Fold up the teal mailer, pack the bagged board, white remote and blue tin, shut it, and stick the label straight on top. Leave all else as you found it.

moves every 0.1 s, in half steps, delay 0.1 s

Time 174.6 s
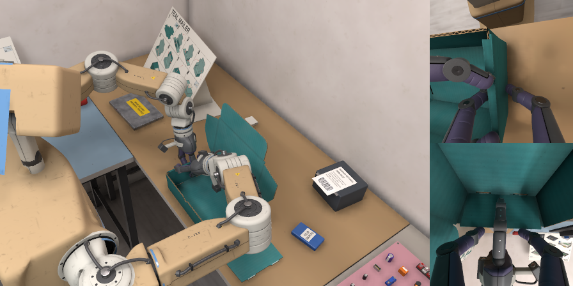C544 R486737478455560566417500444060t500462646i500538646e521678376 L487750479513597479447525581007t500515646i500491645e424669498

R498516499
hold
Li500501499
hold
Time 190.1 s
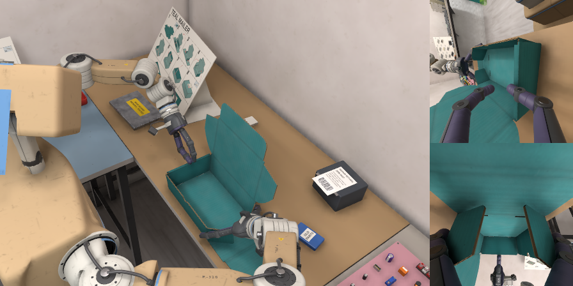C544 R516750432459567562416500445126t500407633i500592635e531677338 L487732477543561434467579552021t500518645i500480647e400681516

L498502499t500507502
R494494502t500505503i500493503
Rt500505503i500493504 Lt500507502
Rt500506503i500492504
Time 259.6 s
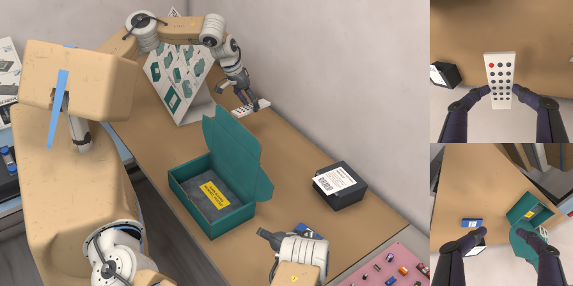C544 R542717393491577564413463532052t500465646i500534647e518660300 L535716524542591496451526583035t500526645i500474646e451652526

hold
hold
B497499505
B486497519
B472495536
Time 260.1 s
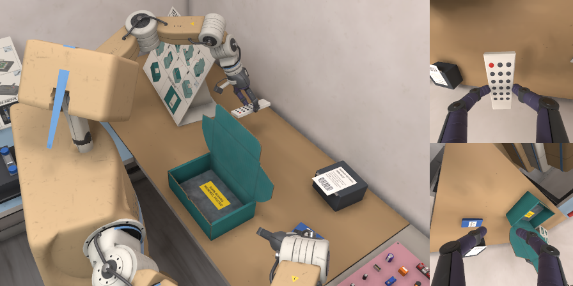C544 R542717394490577563412463531052t500465646i500534647e519660301 L533717525542591496450527583035t500526645i500474646e446652526

B462493549
B461492551
B466493544
L504500501 B480497526
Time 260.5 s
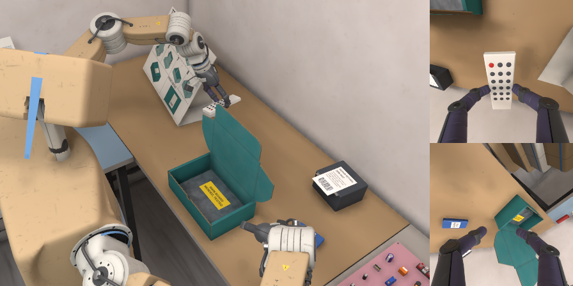C544 R531716399483577562409463520052t500465646i500534647e520661304 L506716528543590501441527576035t500526645i500474646e423652520

hold
hold
hold
hold
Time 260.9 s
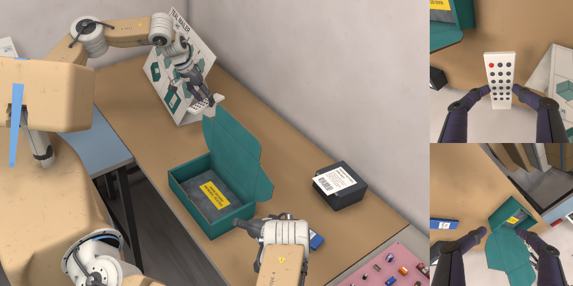C544 R528717402479577561409463516052t500465646i500534647e520660306 L498717530542591503437527573035t500526645i500474646e414652516

hold
hold
hold
L498472499495504491500
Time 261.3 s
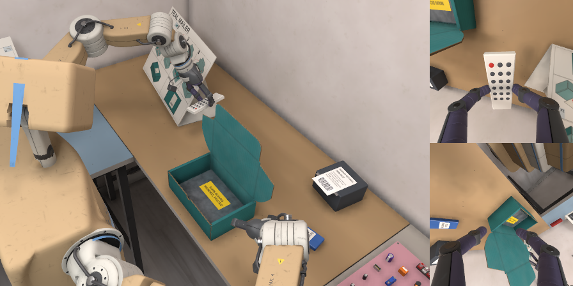C544 R527717401480577561408463516052t500465646i500534647e520660306 L497716529542591503438527573035t500526645i500474646e414652517

L496442499492506480500
L493410498486510467500
L492390494481514460500
L488376483481520460500
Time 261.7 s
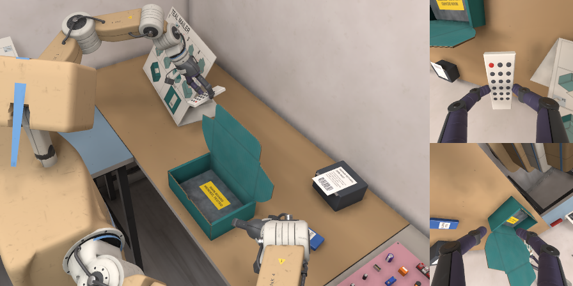C544 R528717401480577561408463516052t500465646i500534647e520660306 L498706529554584496445539574035t500526645i500474646e406651520

L483368465484526461500
L477376438488530468500
L471394413494532475500e459486502
L470428388500534487500e476482497
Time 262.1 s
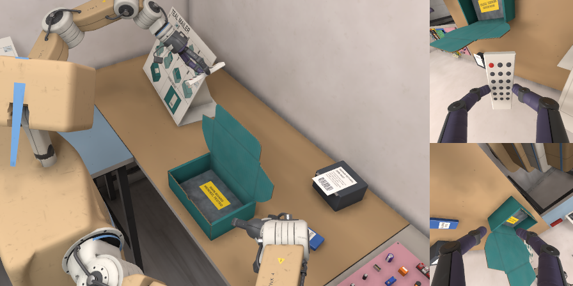C544 R527717401480577561408463516052t500465646i500534647e520660306 L495680521572566477471558576035t500526645i500474646e393650524

L472460368506534498500e498480492
L477480356511534507500e521474485
L478496354514532512500e539466476
L476512359517528520500e549460468
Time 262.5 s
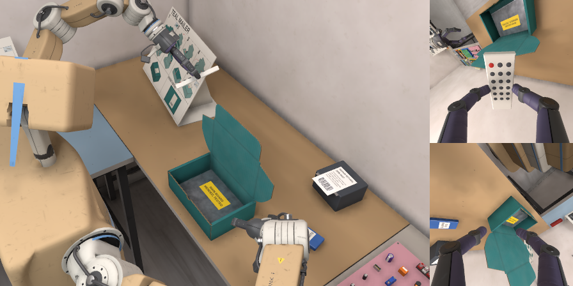C544 R527717401480577561408463516052t500465646i500534647e520660306 L489669492566566463493555584035t500526645i500474646e392643521

L469526359520528523500e557458462
L460542368522524525500e558460457
L453554374523522528500e563460447
L455570386525514534500
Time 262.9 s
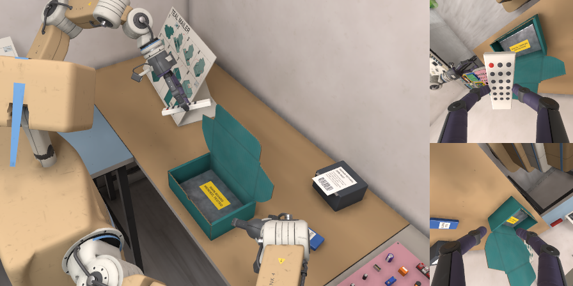C544 R528717401480577561408463516052t500465646i500534647e520660306 L483675467549579463500543590035t500526645i500474646e400637515

L464588402528504536500
L493606442529484533500
L522616483527466527500e593508421
L548616521526454515500e578514428
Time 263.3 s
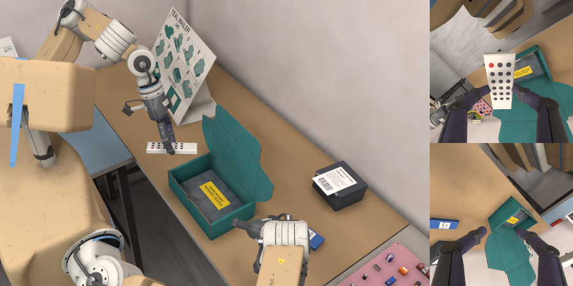C544 R528717401480577561408463516052t500465646i500534647e520660306 L477694448527594479493524597035t500526645i500474646e418631500

R496496501 L560606545524452503500e564524443
L564594558524452495500e559538453
L560584559520456492500e553544461
L543558545516468491500e538538474
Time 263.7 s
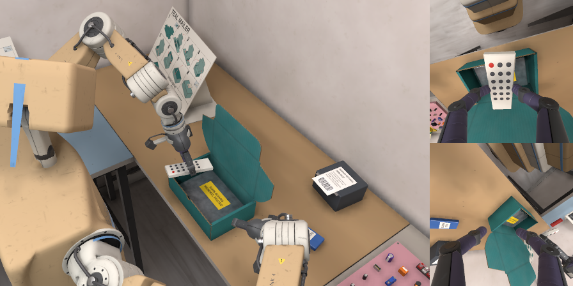C544 R528717401480577561408463516052t500465646i500534647e520660306 L490720457524597507457504590035t500526645i500474646e435639485

L527536534512480492500e526526482
L512514519506490494500
hold
hold
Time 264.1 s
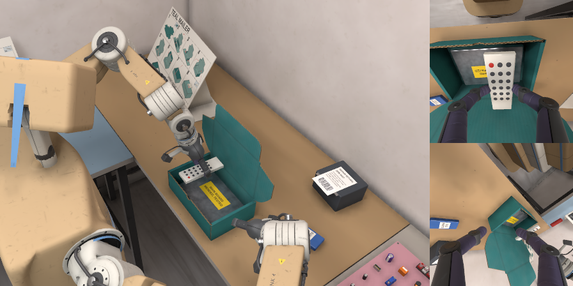C544 R528717401480577561408463516052t500465646i500534647e520660306 L496727462525595517446500584035t500526645i500474646e439642483

hold
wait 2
L496496501
L495496504
hold
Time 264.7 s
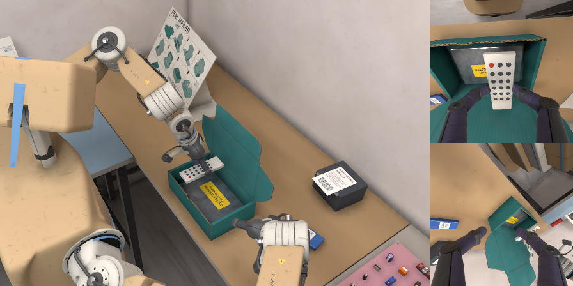C544 R528717401480577561408463516052t500465646i500534647e520660306 L496727463526595517445500584035t500526645i500474646e439642483

hold
hold
L502524501500498500500
L507552504
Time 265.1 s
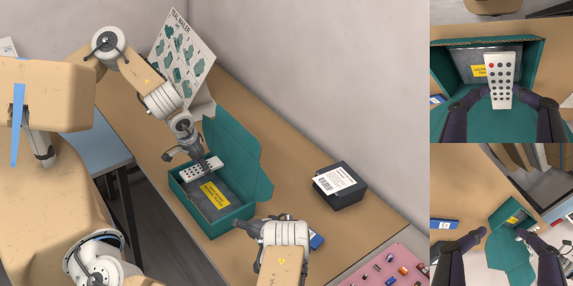C544 R528717401480577561408463516052t500465646i500534647e520660306 L496727463526595517445500584035t500526645i500474646e438642483

L508566506500498500500
L504568505
L499560502
L496550499
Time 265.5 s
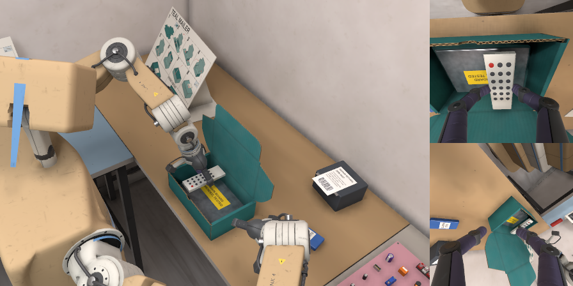C544 R528717401480577561408463516052t500465646i500534647e520660306 L498742464525595517444500583035t500526645i500474646e443653483

L496536499
L496522501t500483494i500526490
L498510501t500494499i500509498
L498504501t500501500i500499500
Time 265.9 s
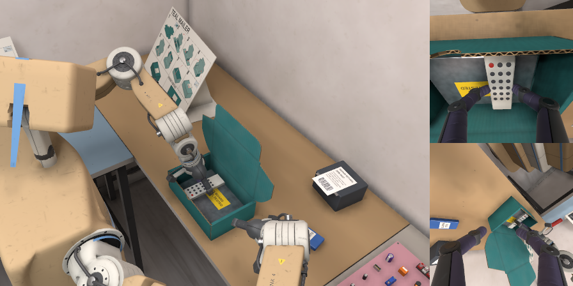C544 R528717401480577561408463516052t500465646i500534647e520660306 L498749464525595517444500583035t500526645i500474646e445656483

Lt500503500i500497500
Lt500505500i500495500
Lt500506500i500493500
Li500493500
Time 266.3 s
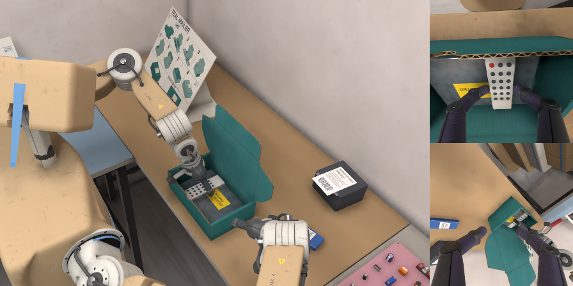C544 R528717401480577561408463516052t500465646i500534647e520660306 L498750464526595517444500583042t500530646i500471646e445657483

L496496501t500502500i500494500
L496492501
L496478501i500499500
L498462499i500501500
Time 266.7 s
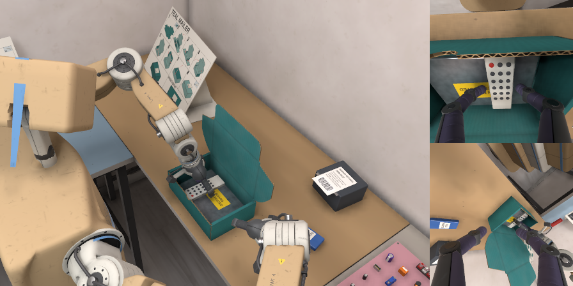C544 R528717401480577561408463516052t500465646i500534647e520660306 L498749464526595517444500583053t500534646i500464646e445657484

L496448499i500502500e489462493
L493438498e488460493
L488428495e484456495
L486428494
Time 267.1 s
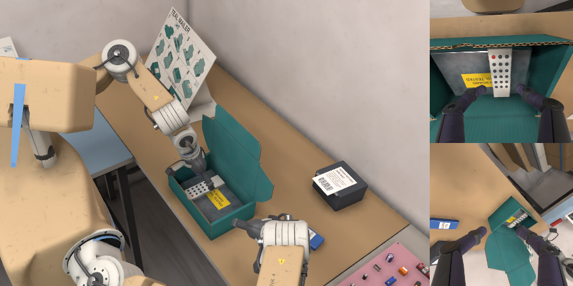C544 R528717401480577561408463516052t500465646i500534647e520660306 L497738463526595517444500583052t500534646i500465646e441647483

L488452495
L495478497
hold
hold
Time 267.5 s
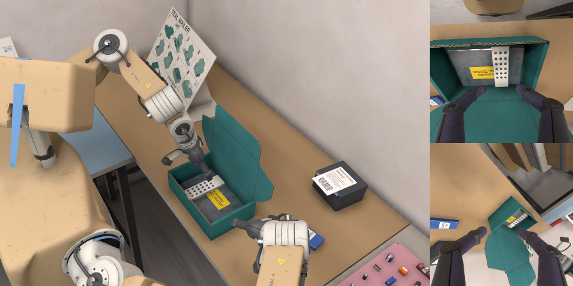C544 R528717401480577561408463516052t500465646i500534647e520660306 L496730462526595517444500583052t500534646i500466646e439643483

hold
R529512512491510499500t500494500i500505500
R564530526481520500500t500482500i500517500
R592544541472528498500t500472500i500528500
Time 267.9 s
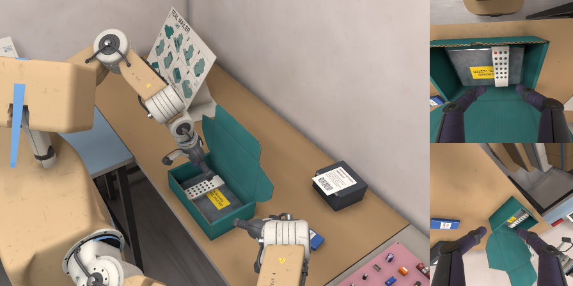C544 R530718402481578560409464519055t500464646i500535647e521660308 L496729462525595517444500583052t500534646i500466646e439643483

R604552546467534493500t500477500i500524500 L496498501
R607554549465538488500t500487499i500514499
R601550551467538481500e512486641
R589540552472534477500
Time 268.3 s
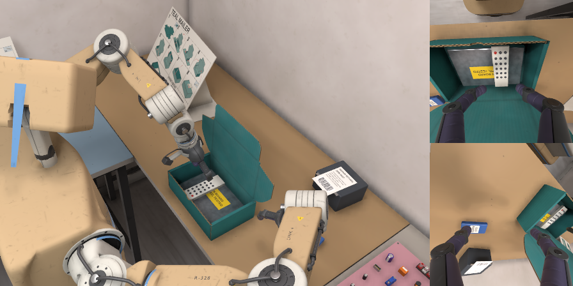C544 R552729410495590544415473546110t500436647i500562647e528656332 L496730463525595517444500583052t500534646i500466646e439643483

R577530554475532474500
R554520546480526477500
R533510534486518481500
R516500518t500501500
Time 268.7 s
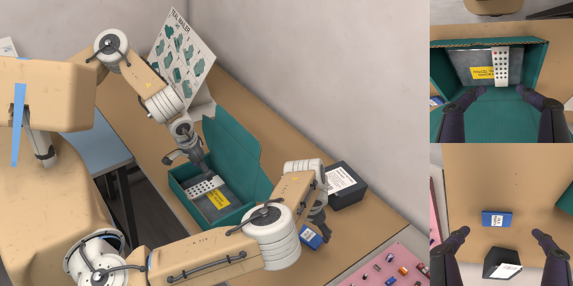C544 R568737420516595526425494566112t500435646i500564647e526657358 L496730463525595517444500583052t500534646i500466646e439643483

R504496505498504494500
hold
hold
hold
